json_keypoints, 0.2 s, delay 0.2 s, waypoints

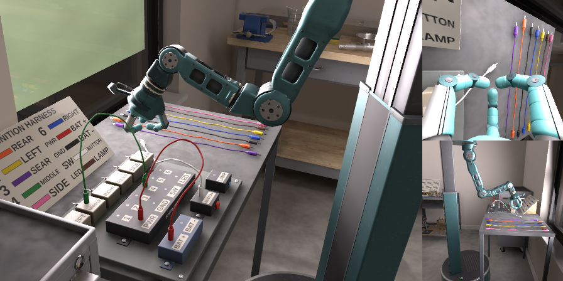R 496 -187 880, 11 -50 -86, -75 -61 26, 13, tips 0 -15 136, 13 7 136, -13 8 136. Base. Camera 434 888 1397, -11 -88 -46, -99 9 6
{"arm": {"points": [482.9, -126.6, 983.4, 508.8, -176.4, 876.0, 483.8, -196.9, 884.7], "thumb": [0.0, -15.0, 136.2], "index": [12.7, 7.4, 136.4], "middle": [-13.2, 7.6, 136.1]}, "base": [0.0, 0.0, 0.000]}

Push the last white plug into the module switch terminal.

{"arm": {"points": [483.9, -145.1, 933.7, 510.0, -195.4, 826.5, 484.8, -215.8, 835.3], "thumb": [0.0, -15.0, 136.5], "index": [12.5, 7.0, 136.2], "middle": [-12.6, 7.1, 136.2]}, "base": [1.0, 0.0, -0.001]}
